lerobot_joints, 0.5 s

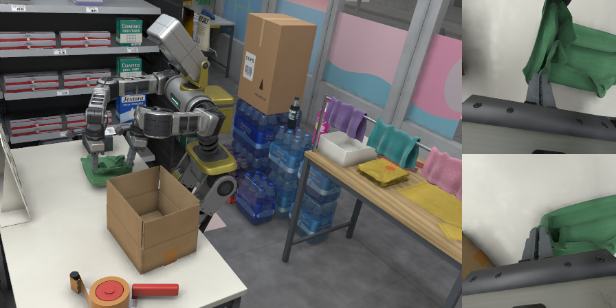R joints 89 -4 -90 70 -93 89 -107, 455 86 112, 4 0 -100, 1 -100 0, 4. L joints 107 31 -108 136 -101 77 -74, 322 88 114, 25 1 -97, 2 -100 0, 3. Torso joints 351. Base. Camera 700 1537 956, -44 -77 -46, -89 44 12
{"right_j1.pos": 89.4, "right_j2.pos": -3.5, "right_j3.pos": -90.0, "right_j4.pos": 69.9, "right_j5.pos": -92.6, "right_j6.pos": 89.3, "right_j7.pos": -107.4, "right_grip.pos": 4, "left_j1.pos": 107.2, "left_j2.pos": 31.4, "left_j3.pos": -108.3, "left_j4.pos": 135.7, "left_j5.pos": -100.7, "left_j6.pos": 77.2, "left_j7.pos": -73.7, "left_grip.pos": 3, "t1.pos": 351.4, "forward.pos": 0.0, "left.pos": 0.0, "turn_left.pos": 0.0}

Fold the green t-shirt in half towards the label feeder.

{"right_j1.pos": 91.8, "right_j2.pos": 5.8, "right_j3.pos": -88.3, "right_j4.pos": 79.5, "right_j5.pos": -90.6, "right_j6.pos": 91.8, "right_j7.pos": -107.1, "right_grip.pos": 6, "left_j1.pos": 109.6, "left_j2.pos": 20.6, "left_j3.pos": -103.1, "left_j4.pos": 129.1, "left_j5.pos": -93.6, "left_j6.pos": 78.7, "left_j7.pos": -70.6, "left_grip.pos": 4, "t1.pos": 351.4, "forward.pos": 0.0, "left.pos": 0.0, "turn_left.pos": 0.0}
